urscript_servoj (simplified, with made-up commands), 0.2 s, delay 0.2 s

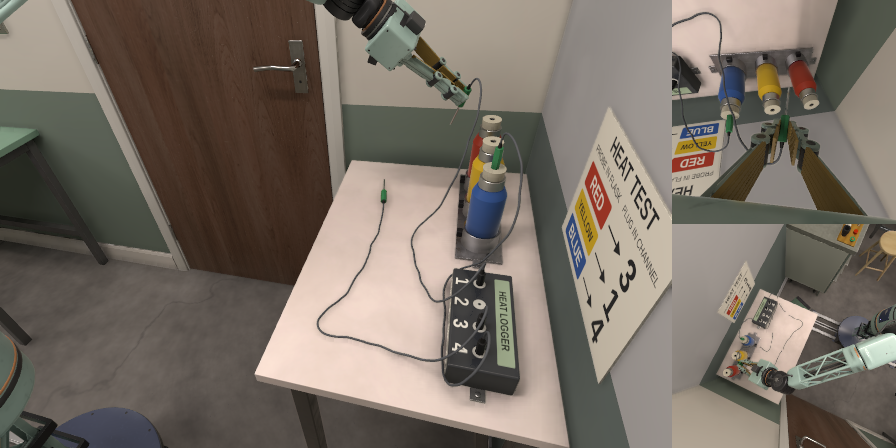R joints -48 59 59 -55 34 98, 962 796 350, 73 13 -67, 8 96 27, 16. Torso joints 257. Camera 945 -158 731, -24 73 -64, 96 26 -7
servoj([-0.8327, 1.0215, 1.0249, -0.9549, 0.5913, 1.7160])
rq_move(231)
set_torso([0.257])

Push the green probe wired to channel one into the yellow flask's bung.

servoj([-0.8367, 1.1378, 0.8787, -1.2886, 0.7353, 1.7219])
rq_move(255)
